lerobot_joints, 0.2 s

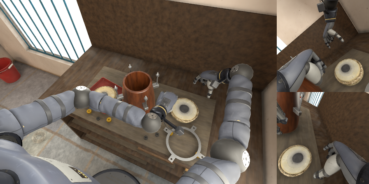R joints 66 29 -39 46 78 -76 -50, 698 -275 172, -3 2 -100, 60 80 0, 61, tips 15 -5 124, 15 98 125, 6 43 74, -10 40 66, -21 39 59. L joints 61 -4 -89 88 -8 -85 86, 558 -168 171, 53 -6 -85, -84 10 -53, 0, tips 21 -44 80, 18 -47 124, 6 -44 75, -10 -40 66, -23 -38 59. Torso joints 696. Base. Camera 143 -209 789, 53 29 -80, 43 -90 -4
{"right_j1.pos": 65.5, "right_j2.pos": 29.4, "right_j3.pos": -39.5, "right_j4.pos": 46.1, "right_j5.pos": 77.6, "right_j6.pos": -76.5, "right_j7.pos": -49.9, "right_grip.pos": 63, "right_thumb_x.pos": 15.1, "right_thumb_y.pos": -4.8, "right_thumb_z.pos": 124.4, "right_index_x.pos": 15.2, "right_index_y.pos": 98.2, "right_index_z.pos": 125.3, "right_middle_x.pos": 6.0, "right_middle_y.pos": 43.5, "right_middle_z.pos": 74.3, "right_ring_x.pos": -9.9, "right_ring_y.pos": 40.2, "right_ring_z.pos": 65.7, "right_little_x.pos": -21.4, "right_little_y.pos": 39.3, "right_little_z.pos": 59.3, "left_j1.pos": 61.3, "left_j2.pos": -4.3, "left_j3.pos": -88.7, "left_j4.pos": 87.6, "left_j5.pos": -7.5, "left_j6.pos": -85.2, "left_j7.pos": 86.0, "left_grip.pos": 0, "left_thumb_x.pos": 20.9, "left_thumb_y.pos": -44.1, "left_thumb_z.pos": 80.4, "left_index_x.pos": 17.9, "left_index_y.pos": -47.1, "left_index_z.pos": 124.3, "left_middle_x.pos": 6.0, "left_middle_y.pos": -43.7, "left_middle_z.pos": 74.7, "left_ring_x.pos": -9.6, "left_ring_y.pos": -39.9, "left_ring_z.pos": 66.5, "left_little_x.pos": -22.6, "left_little_y.pos": -38.4, "left_little_z.pos": 59.4, "t1.pos": 695.9, "forward.pos": 0.0, "left.pos": 0.0, "turn_left.pos": 0.0}

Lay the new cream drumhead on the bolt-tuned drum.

{"right_j1.pos": 65.9, "right_j2.pos": 29.4, "right_j3.pos": -39.6, "right_j4.pos": 46.1, "right_j5.pos": 77.6, "right_j6.pos": -76.7, "right_j7.pos": -49.7, "right_grip.pos": 63, "right_thumb_x.pos": 15.2, "right_thumb_y.pos": -5.1, "right_thumb_z.pos": 124.0, "right_index_x.pos": 15.3, "right_index_y.pos": 98.2, "right_index_z.pos": 125.2, "right_middle_x.pos": 6.0, "right_middle_y.pos": 43.8, "right_middle_z.pos": 74.2, "right_ring_x.pos": -10.0, "right_ring_y.pos": 40.2, "right_ring_z.pos": 65.8, "right_little_x.pos": -21.1, "right_little_y.pos": 39.4, "right_little_z.pos": 59.3, "left_j1.pos": 61.7, "left_j2.pos": -4.2, "left_j3.pos": -88.5, "left_j4.pos": 88.0, "left_j5.pos": -7.1, "left_j6.pos": -85.5, "left_j7.pos": 85.8, "left_grip.pos": 0, "left_thumb_x.pos": 21.7, "left_thumb_y.pos": -44.5, "left_thumb_z.pos": 80.8, "left_index_x.pos": 17.7, "left_index_y.pos": -48.4, "left_index_z.pos": 124.7, "left_middle_x.pos": 6.0, "left_middle_y.pos": -43.7, "left_middle_z.pos": 74.6, "left_ring_x.pos": -9.7, "left_ring_y.pos": -39.6, "left_ring_z.pos": 66.6, "left_little_x.pos": -22.0, "left_little_y.pos": -38.5, "left_little_z.pos": 60.1, "t1.pos": 672.1, "forward.pos": 0.0, "left.pos": 0.0, "turn_left.pos": 0.0}
